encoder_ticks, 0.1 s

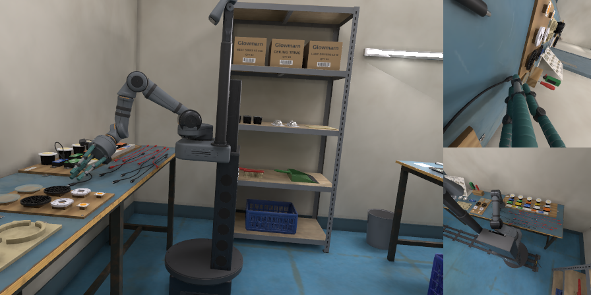R joints -77 60 49 121 100 64 23, 465 492 801, 24 83 -50, -77 48 43, 24. Torso joints 634. Base. Camera -154 1601 1124, 6 -99 -16, -100 -7 6
1167,2733,2607,3425,3187,2778,2304,24,634,0,0,2048

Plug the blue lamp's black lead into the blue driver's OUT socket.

1161,2743,2641,3415,3203,2793,2272,24,634,0,0,2048
